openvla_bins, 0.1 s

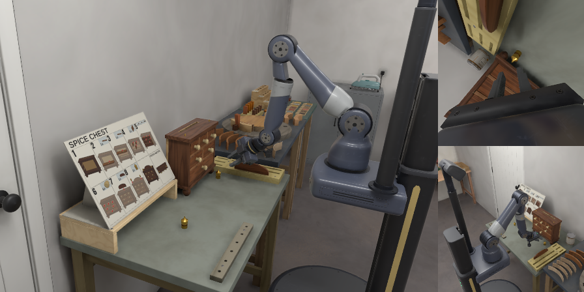R 55 64 1517, -66 46 59, 22 87 -44, 28. Base. Camera 685, 5 -94 -35

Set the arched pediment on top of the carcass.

135 125 131 109 144 132 64 128 128 128
